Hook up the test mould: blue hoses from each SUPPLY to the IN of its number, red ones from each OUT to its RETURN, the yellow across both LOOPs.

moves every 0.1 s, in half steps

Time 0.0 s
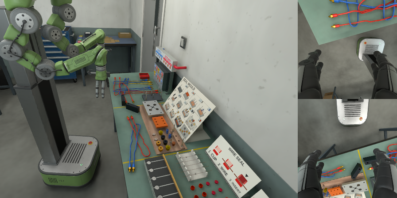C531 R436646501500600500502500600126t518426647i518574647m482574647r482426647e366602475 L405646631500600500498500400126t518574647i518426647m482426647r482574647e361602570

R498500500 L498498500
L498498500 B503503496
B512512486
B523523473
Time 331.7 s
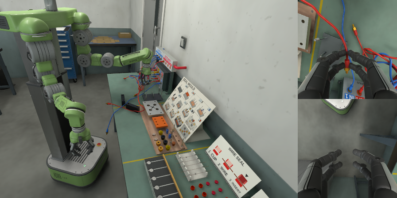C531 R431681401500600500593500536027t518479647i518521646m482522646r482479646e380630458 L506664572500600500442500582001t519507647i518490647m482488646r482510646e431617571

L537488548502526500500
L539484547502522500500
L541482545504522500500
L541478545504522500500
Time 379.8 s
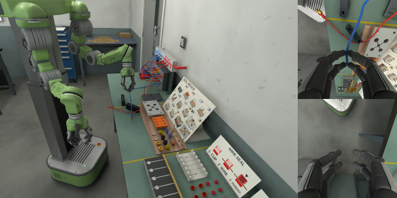C531 R431662401500600500593500536027t518479647i518521646m482522646r482479646e380610458 L478645508510596473594500533002t518507648i518489648m482490648r482509648e408611560

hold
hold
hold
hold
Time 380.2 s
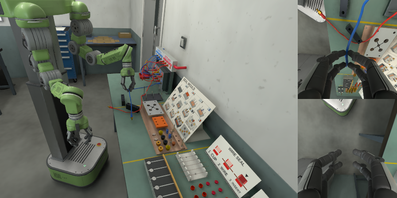C531 R431662401500600500593500536027t518479647i518521646m482522646r482479646e380610458 L478645508510596473594500533002t518507648i518489648m482490648r482509648e408611560

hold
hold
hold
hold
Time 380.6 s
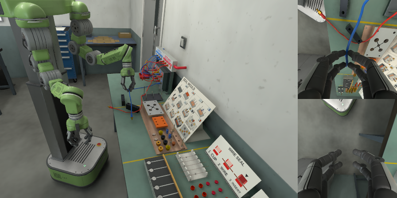C531 R431662401500600500593500536027t518479647i518521646m482522646r482479646e380610458 L478645508510596473594500533002t518507648i518489648m482490648r482509648e408611560

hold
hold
L500516500500496500500
L502532500500494500500
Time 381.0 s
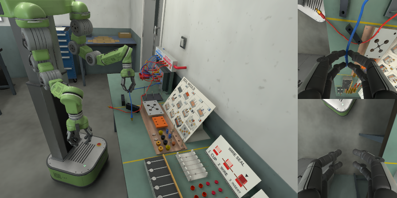C531 R431662401500600500593500536027t518479647i518521646m482522646r482479646e380610458 L479648508510596473594500535002t518507648i518489648m482490648r482509648e408611560

L500542504502492500500
L497546512504492500500
L492544524508494503500
L490540531512494505500
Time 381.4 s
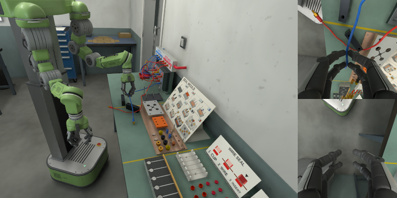C531 R431662401500600500593500536027t518479647i518521646m482522646r482479646e380610458 L478657511510597478592500540002t518507648i518489648m482490648r482509648e407615561

L488540531514494507500
L490540527516496507500
L495542520520496507500
L497544512521498509500
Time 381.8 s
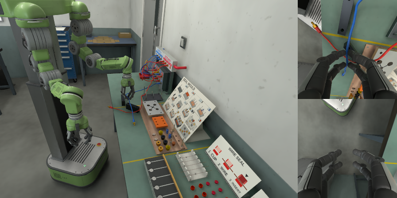C531 R431662401500600500593500536027t518479647i518521646m482522646r482479646e380610458 L476667517504600491590500543002t518507648i518489648m482490648r482509648e407616561

L500540500519498509500
L505538492518498507500
L505532490514500507500
L503524490512500505500
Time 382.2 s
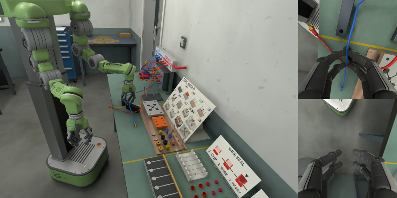C531 R431662401500600500593500536027t518479647i518521646m482522646r482479646e380610458 L477675515498600504590501543002t518507648i518489648m482490648r482509648e413616555

L500512496
hold
L498500502
hold
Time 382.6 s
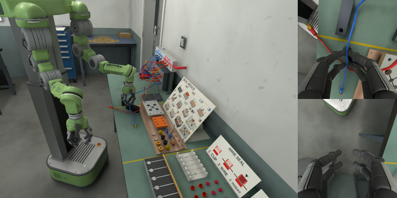C531 R431662401500600500593500536027t518479647i518521646m482522646r482479646e380610458 L477676515498600506590500543002t518507648i518489648m482490648r482509648e415616554

hold
hold
hold
hold
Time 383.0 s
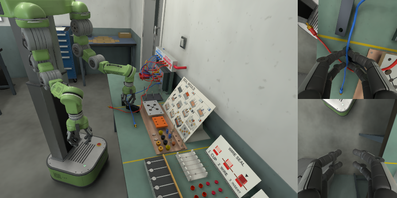C531 R431662401500600500593500536027t518479647i518521646m482522646r482479646e380610458 L478676515498600506590500543002t518507648i518489648m482490648r482509648e415616554

Lt500478488i500530484m500530483r500471483
Lt500492494i500515492m500515491r500487491
Lt500506498i500499498m500498497r500503497
Lt500510498i500494499m500493498r500508498
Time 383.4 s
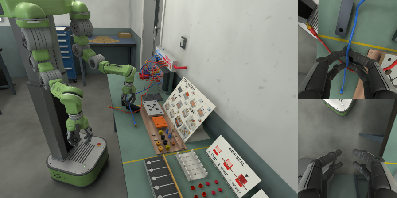C531 R431662401500600500593500536027t518479647i518521646m482522646r482479646e380610458 L478676515498600506590500543004t518509647i518489647m482490647r482510647e415616554

Lt500510499i500492499m500491499r500509499
Li500493500m500492500r500508500
Lt500502501m500496501r500503501
Li500499501m500499501
hold
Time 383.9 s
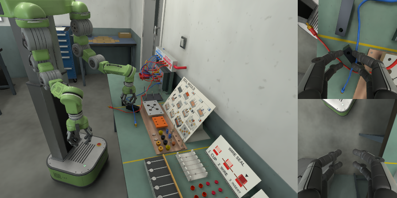C531 R431662401500600500593500536027t518479647i518521646m482522646r482479646e380610458 L478676515498600506590500543020t518519647i518482646m482481646r482519646e415616554

Lt500499500m500501500
L502490496500502500500
L507476486500504500500
L512474467500506500500
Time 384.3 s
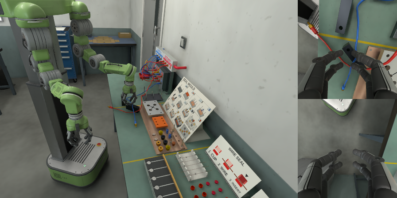C531 R431662401500600500593500536027t518479647i518521646m482522646r482479646e380610458 L478674513498600506591500542019t518518647i518482647m482482647r482518647e416615553

L518482443500506500500
L523494425500508500500
L527500416500508500500
L528504412498508500500
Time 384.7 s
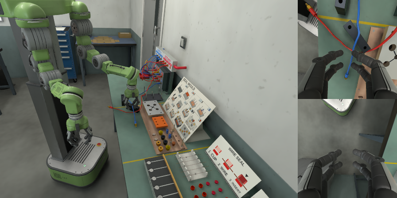C531 R431662401500600500593500536027t518479647i518521646m482522646r482479646e380610458 L484673495497600507593500536019t518518647i518482647m482482647r482518647e425610542

L528508412498510500500
L523518419498510498500
L521530427498508498500
L516534445498506498500
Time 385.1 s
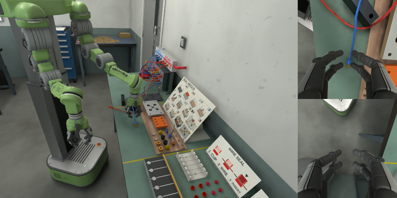C531 R431662401500600500593500536027t518479647i518521646m482522646r482479646e380610458 L490678478497600507595501530019t518518647i518482647m482482647r482518647e435604528

L510526465498504498500
L503516482498504498500
hold
hold
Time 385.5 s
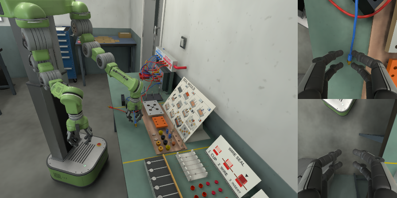C531 R431662401500600500593500536027t518479647i518521646m482522646r482479646e380610458 L491681474498600507596500528019t518518647i518482647m482482647r482518647e438601523

L500500504
hold
hold
L500502502504502498500
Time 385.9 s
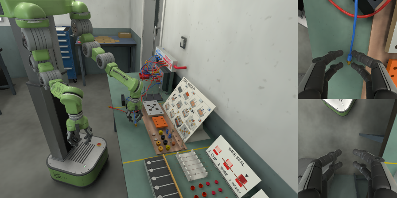C531 R431662401500600500593500536027t518479647i518521646m482522646r482479646e380610458 L491681474498600507596500528019t518518647i518482647m482482647r482518647e438601523

L504508504514508493500
L504512506519510491500
L504518506519510491500
L501520508512506495500
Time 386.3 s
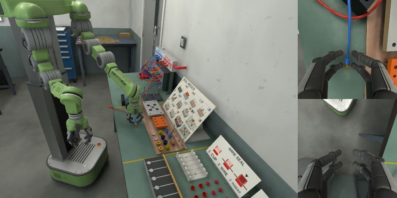C531 R431662401500600500593500536027t518479647i518521646m482522646r482479646e380610458 L493685475505598520598491520019t518518647i518482647m482482647r482518647e440597517

L499520508
L497516508500502498500e504490496
Le502492498
hold
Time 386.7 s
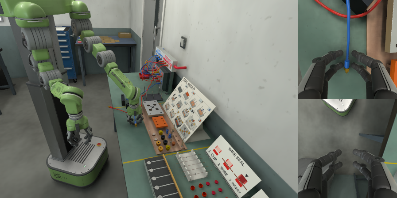C531 R431662401500600500593500536027t518479647i518521646m482522646r482479646e380609458 L493688476506598521598490519019t518518647i518482647m482483646r482518647e441595515

L496498504
hold
hold
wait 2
Lt500496500i500504500m500503501r500496500
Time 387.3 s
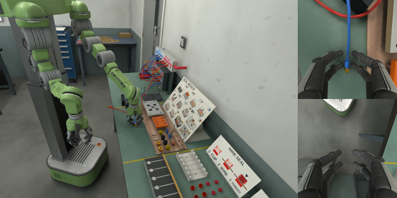C531 R431662401500600500593500536027t518479647i518521646m482522646r482479646e380609458 L493688476506598521598490519019t518518647i518482647m482483646r482518647e441595515

Lt500494500i500506500m500504501r500494500
Lm500505500
Lt500494500i500506500m500506500r500494500
Lt500494500i500506500m500503500r500499500
